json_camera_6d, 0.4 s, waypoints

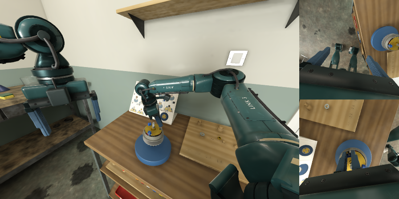R 54 122 517, 39 84 38, -1 42 -91, 13. L -214 67 285, 0 91 42, 87 -21 45, 110. Base. Head -30 25. Camera 512, 0 -91 -42
{"right": {"position": [0.054, 0.122, 0.517], "rotation": [0.920, -0.353, -0.171, -0.009, 0.417, -0.909], "gripper": 0.013}, "left": {"position": [-0.214, 0.067, 0.285], "rotation": [-0.501, -0.364, 0.785, 0.865, -0.211, 0.455], "gripper": 0.110}, "base": [0.000, 0.000, 0.000], "head": [-0.524, 0.435]}

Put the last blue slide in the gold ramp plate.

{"right": {"position": [0.059, 0.132, 0.521], "rotation": [0.920, -0.354, -0.171, -0.008, 0.416, -0.909], "gripper": 0.008}, "left": {"position": [-0.214, 0.066, 0.285], "rotation": [-0.500, -0.365, 0.785, 0.866, -0.211, 0.454], "gripper": 0.110}, "base": [0.000, 0.000, 0.000], "head": [-0.523, 0.435]}
